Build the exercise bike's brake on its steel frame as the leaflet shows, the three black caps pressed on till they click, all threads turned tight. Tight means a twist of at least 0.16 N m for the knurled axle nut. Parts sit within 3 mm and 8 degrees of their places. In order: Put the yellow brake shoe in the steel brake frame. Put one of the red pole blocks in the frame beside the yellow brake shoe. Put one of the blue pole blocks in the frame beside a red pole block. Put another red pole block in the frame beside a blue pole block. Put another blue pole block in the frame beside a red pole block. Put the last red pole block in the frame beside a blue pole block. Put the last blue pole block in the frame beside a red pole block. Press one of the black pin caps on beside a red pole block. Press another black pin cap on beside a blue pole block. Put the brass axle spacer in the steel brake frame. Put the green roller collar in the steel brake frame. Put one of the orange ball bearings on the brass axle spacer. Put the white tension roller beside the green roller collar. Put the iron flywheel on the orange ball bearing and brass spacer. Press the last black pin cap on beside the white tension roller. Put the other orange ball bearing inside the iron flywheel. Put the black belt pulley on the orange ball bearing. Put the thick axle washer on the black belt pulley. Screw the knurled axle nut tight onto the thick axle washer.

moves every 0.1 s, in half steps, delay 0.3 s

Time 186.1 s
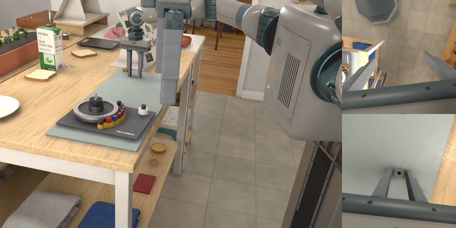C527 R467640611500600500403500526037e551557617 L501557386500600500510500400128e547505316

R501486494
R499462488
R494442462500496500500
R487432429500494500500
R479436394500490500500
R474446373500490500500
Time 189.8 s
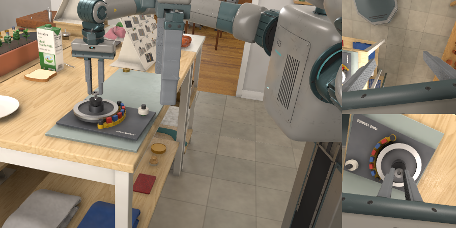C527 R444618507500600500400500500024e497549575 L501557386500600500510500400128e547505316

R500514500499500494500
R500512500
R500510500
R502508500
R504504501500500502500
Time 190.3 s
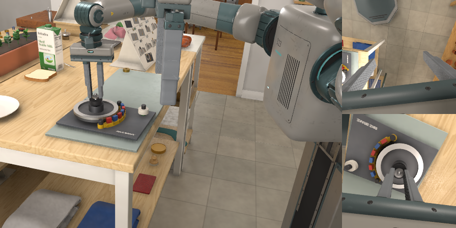C527 R445621507504600500400504500024e496551573 L501557386500600500510500400128e547505316

R504502501501500506500
R502502500500500510500
R502502500500500510500
hold
hold
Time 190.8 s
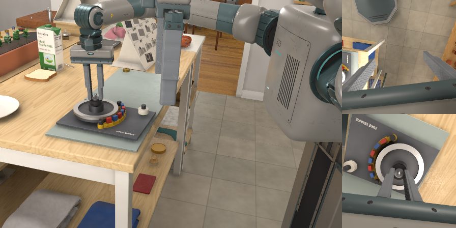C527 R445622507503600500400503500024e496551573 L501557386500600500510500400128e547505316

hold
R502500500500500500520
hold
hold
R502482502
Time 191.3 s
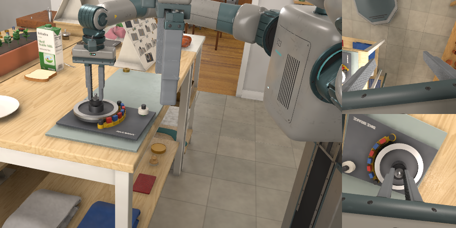C527 R445622507500600500400500500029e497551575 L501557386500600500510500400128e547505316

R503454503
R504436530500498500500
R509438570
R512456610500496500500
R515480636
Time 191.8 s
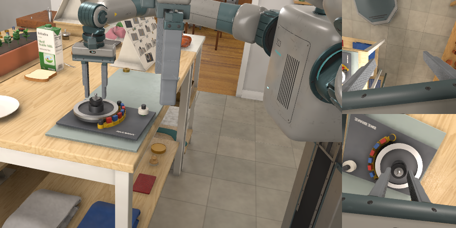C527 R445619507500600500400500500044e497551575 L501557386500600500510500400128e547505316

R516498648500496500500e571506583
R517510652500496500500e575508580
R517514652500494500500e573508572
R517514652e574512568
R517514652502496500500e572510560
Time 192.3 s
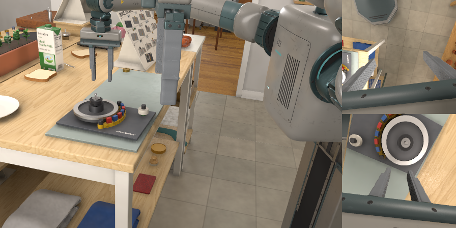C527 R446613530500600500400500498044e507548587 L501557386500600500510500400128e547505316

R517514652502496500500
R517516652502496500500
R516512650500494500500
R516512650
R516514650500496500500
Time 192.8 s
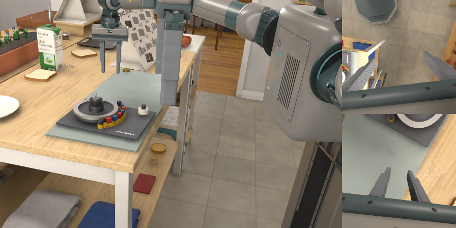C527 R449617560500600500400500494044e522550601 L501557386500600500510500400128e547505316

R516514650502496500500
R516514650502496500500e537506521
R516514650502496502500e534500517
R516516650502496502500
R518522648502496502500
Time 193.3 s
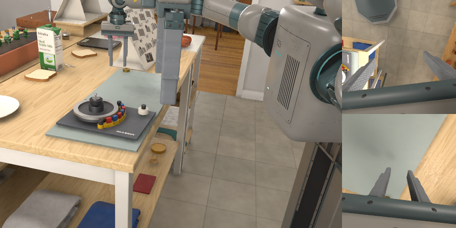C527 R452620590500600499400500491044e534553609 L501557386500600500510500400128e547505316

R516528640502496502500
R513536616502496502500
R510542584
R506534548502498500500
R505522521
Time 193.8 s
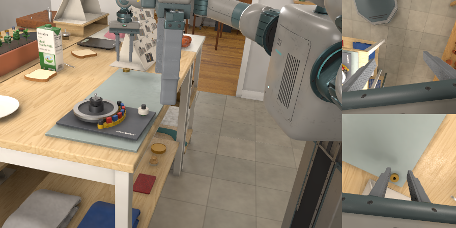C527 R455625619500600499401500488044e540554612 L501557386500600500510500400128e547505316

hold
R502500500
hold
hold
hold
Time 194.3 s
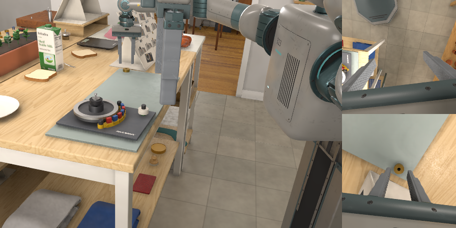C527 R456630628500600500401500487044e539556612 L501557386500600500510500400128e547505316

hold
hold
R501496496
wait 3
R503498497
R504508499
R504522499
R504532499
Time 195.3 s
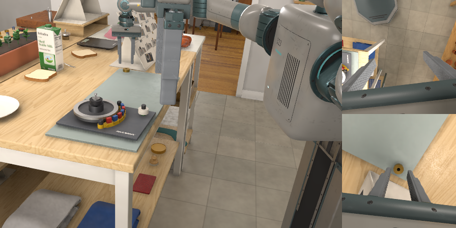C527 R455630628500600500401500487044e539556612 L501557386500600500510500400128e547505316

R502536498
R502536498
R502532498
R502522500
R504510499
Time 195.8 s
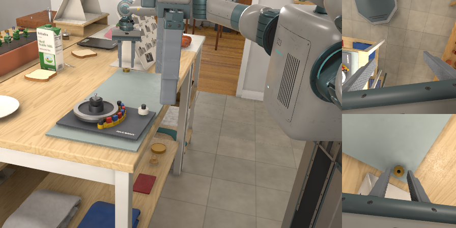C527 R456635628500600500401500487044e539557612 L501557386500600500510500400128e547505316

hold
hold
hold
R502496498500500502460
R502496498500500502460
R502496498500500500464
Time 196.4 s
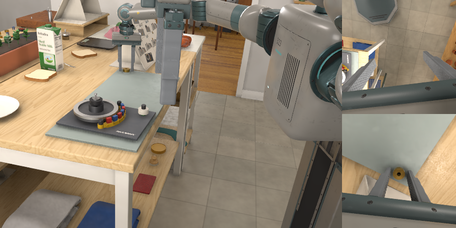C527 R456639628500600500401500487044e539559611 L501557386500600500510500400128e547505316

hold
R501494496500498500500
R502472489500492500500
R501450475500482502500
R498434443500466500500
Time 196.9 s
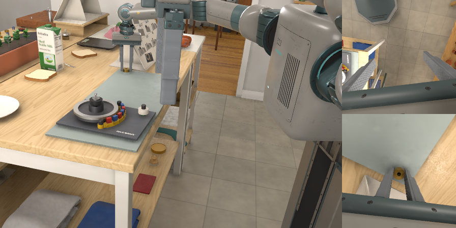C527 R456639628500600500401500487029e539559611 L501557386500600500510500400128e547505316

R496434407500450500500
R491444375500440500500
R490456359500434500500e482484492 Le497500503
R488464353500434498500e472484486
R490468351500432498500
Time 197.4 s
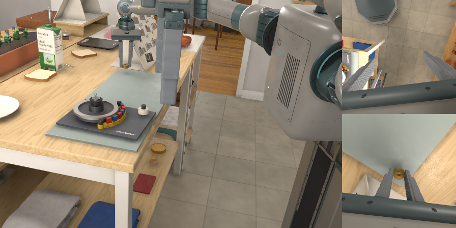C527 R455633623499600500403499476029e540557612 L501557386500600500510500400128e547505316

R490470351500432498500
R489470349498432500500
R489468349498434500500
R489470349498434500500
R490470351500432500500e433488457
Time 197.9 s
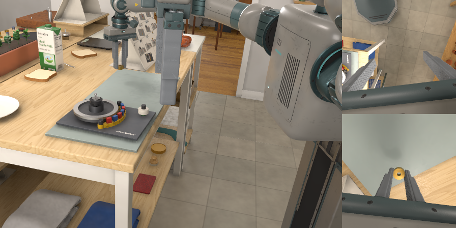C527 R453625596500600501423500436029e536554610 L501557386500600500510500400128e547504316

R490470351500432500500e430480452
R490470351500432500500
R490470351500432498500
R490470351500434498500
R490472351500434498500
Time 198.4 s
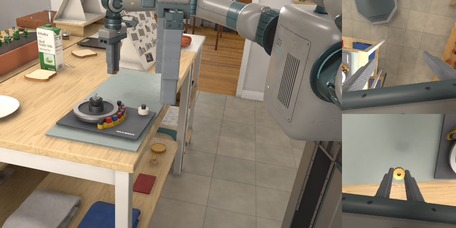C527 R450619563499600501464500407029e525552604 L501557386500600500510500400128e547504316

R490472351500434500500
R490474351498432500500
R490480353498434500500e426486414
R491492363498438500500
R493508391500450500500
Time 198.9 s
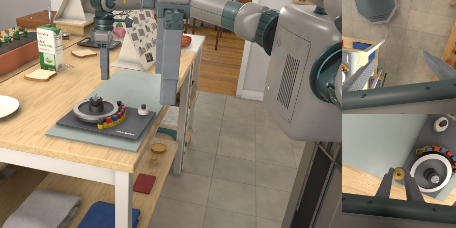C527 R447614534500600501509501400029e510549591 L501557386500600500510500400128e547505316

R496522425500464500500
R499522459
hold
hold
R502498500498498502500
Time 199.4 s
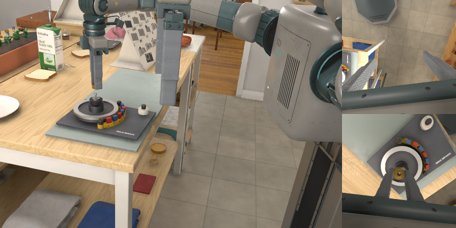C527 R445613510500600501545500411029e498548576 L501557386500600500510500400128e547504316

hold
hold
R502498500500500500500
hold
hold
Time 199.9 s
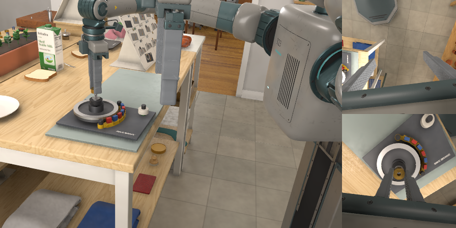C527 R445615507500600500551500414029e497549575 L501557386500600500510500400128e547504316

R502500502
R502504502
R502508502
R502512502
R502514502
R502514502
R502514500
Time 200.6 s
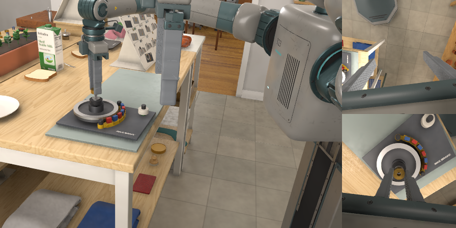C527 R445616507500600500551500414029e497549575 L501557386500600500510500400128e547504316

R502510500
R502506500
hold
hold
R502502500500544500500
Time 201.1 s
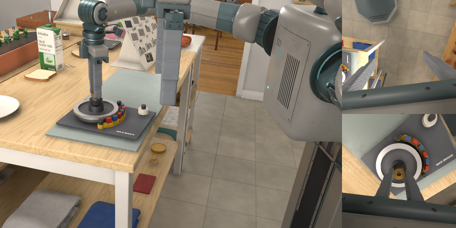C527 R445619507500600500551500414029e497551575 L501557386500600500510500400128e547504316

R502502500500590500500
R502502500500628500500e497496495
R502502500500642500500
R502502500500646500500
R502502500500648500500
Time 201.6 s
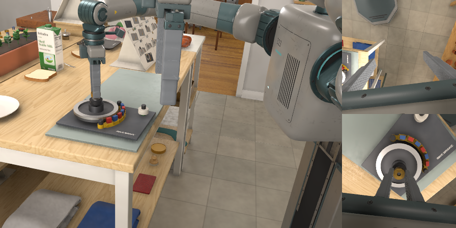C527 R445619507500600500527500404029e497551575 L501557386500600500510500400128e547504316

R502502500500648500500
R502502500500648500500
R502502500500648500500e497500497
R502502500500650500500
R502502500500650500500
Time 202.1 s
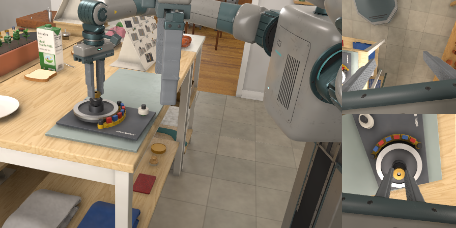C527 R445619507500600500434500425029e497550575 L501557386500600500510500400128e547505316

R502502500500648500500e497496495
R502502500500648500500
R502502500500648500500
R502502500500648500500
R502502500500648500500
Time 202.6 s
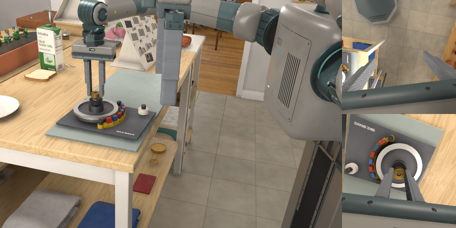C527 R445619507500600500401500516029e497550575 L501557386500600500510500400128e547504316

R502502500500648500500e497494495
R502502500500648500500
R502502500500648500500
R502502500500648500500
R502502500500648500500
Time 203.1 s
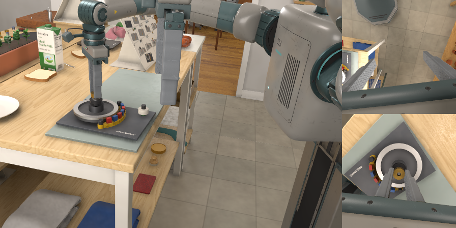C527 R445619507500600500461500592029e497549575 L501557386500600500510500400128e547504316

R502502500500648500500
R502502500500648500500e497494495
R502502500500648500500
R502502500500648500500
R502502500500642500500
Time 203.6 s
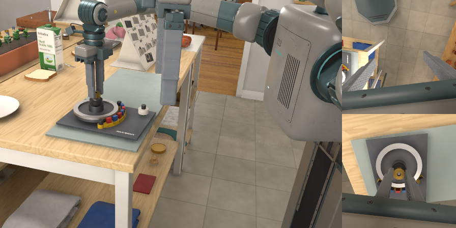C527 R445619507500600500548500588029e497548575 L501557386500600500510500400128e547504316

R502502500500604500500
R502502500500560500500
hold
hold
hold
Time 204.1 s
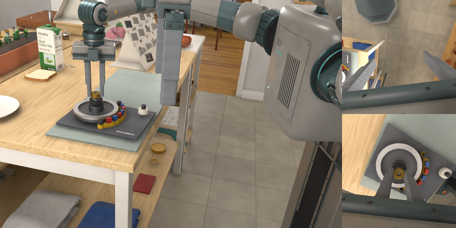C527 R445619507500600500599500511029e497547575 L501557386500600500510500400128e547504316

hold
R502498500
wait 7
R502498500500500500512
hold
hold
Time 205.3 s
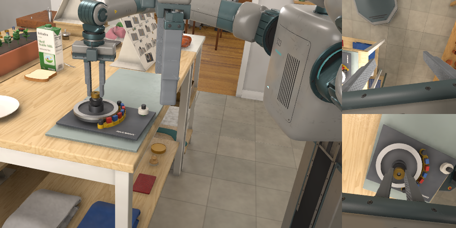C527 R445619507500600500600500501029e497547575 L501557386500600500510500400128e547504316

hold
R502498502500490500500
R502500502500452500500
R502502500500408500500
R502502500500376500500
R502500500500360500500
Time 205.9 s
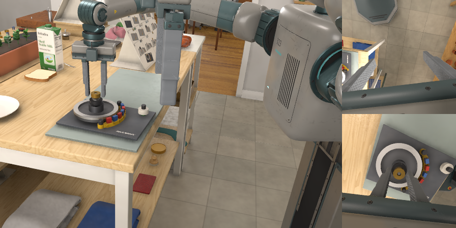C527 R445619507500600500600500502041e497547574 L501557386500600500510500400128e547504316

R502500500500356500500e497506497
R504500499500354500500
R504498499500352500500
R504498499500352500500
R502498502500352500500e500502500
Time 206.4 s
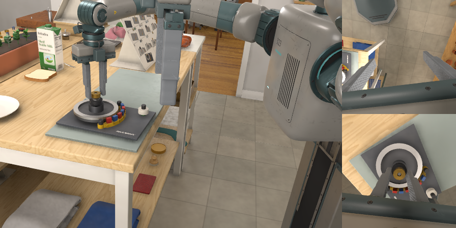C527 R445620507500600500578500563041e497549574 L501557386500600500510500400128e547504316

R500498502500352500500
R500498502500354500500
R502498500500354500500
R502498500498354500500
R502498500498352500500
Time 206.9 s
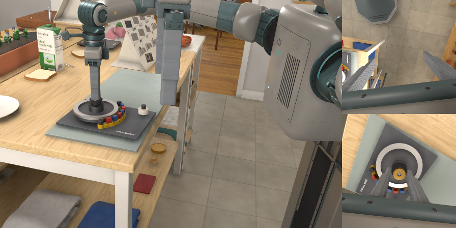C527 R445620507500600500478500598041e497549574 L501557386500600500510500400128e547504316

R502498502500352500500e500502500
R502498502500352500500
R502498500500352500500
R502498500500354500500
R502498500500354500500
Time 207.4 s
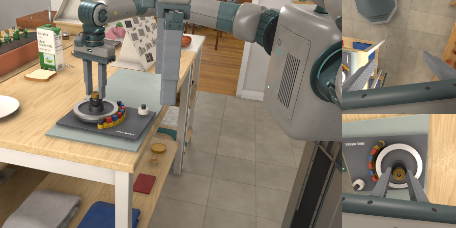C527 R445620507500600500406500534041e497550575 L501557386500600500510500400128e547504316

R502498500500354500500e497500495
R502498502500352500500
R502498502500352500500
R502498500500352500500
R502498500500354500500
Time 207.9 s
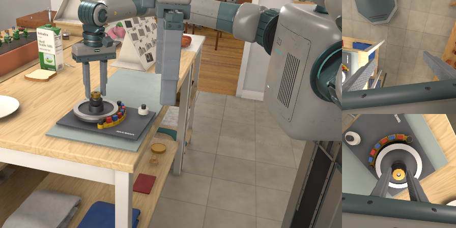C527 R445620507500600500421500439041e497551575 L501557386500600500510500400128e547504316

R502498500500354500500e497504497
R502498502500364500500
R502498502500402500500
R502500502500444500500
hold
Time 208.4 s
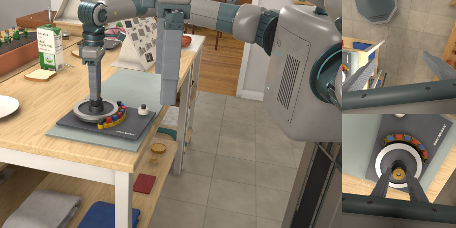C527 R445620507500600500509500400041e497552575 L501557386500600500510500400128e547505316

R502498500
hold
R504498499500500502460
hold
hold
